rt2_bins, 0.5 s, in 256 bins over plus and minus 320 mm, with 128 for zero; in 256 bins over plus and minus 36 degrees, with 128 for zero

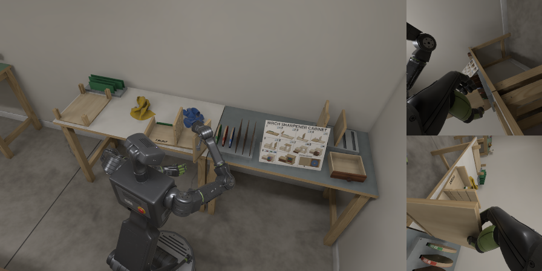R 570 -5 284, 71 0 -70, 1 100 1, 12, tips 15 33 124, 24 60 125, 7 60 124, -10 43 56, -22 42 51. L 395 54 65, 95 3 -32, -4 100 -4, 46, tips 15 -16 124, 21 -78 125, 4 -77 125, -13 -78 122, -28 -80 110. Base. Camera -509 -654 1528, 60 36 -71, 52 -85 1

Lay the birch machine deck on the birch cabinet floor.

0 128 128 128 128 128 128 254 128 128 128 128 128 128 128 128 128 128 128 128 128 128 128 139 108 164 137 73 121 132 128 128 128 128 128 128 128 128 128 128 128 128 128 128 128 128 128 128
